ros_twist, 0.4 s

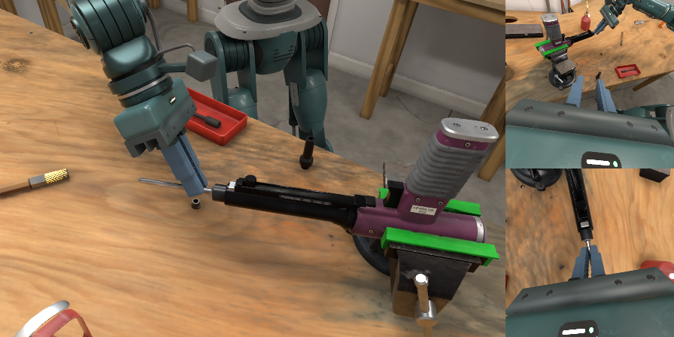R 540 -476 139, 49 22 -85, 74 -62 26, 6. L 538 -12 320, 5 -84 -54, -100 -5 -1, 24. Base. Camera 869 -603 514, -60 39 -70, 49 87 6

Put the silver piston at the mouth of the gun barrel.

right_twist: {linear: {x: 0.013, y: 0.018, z: 0.000}, angular: {x: 0.00, y: 0.00, z: 0.00}}
right_gripper: {position: 0.000}
left_twist: {linear: {x: 0.000, y: 0.000, z: 0.000}, angular: {x: 0.00, y: 0.00, z: 0.00}}
left_gripper: {position: 0.024}
cmd_vel: {linear: {x: 0.000, y: 0.000}, angular: {z: 0.000}}
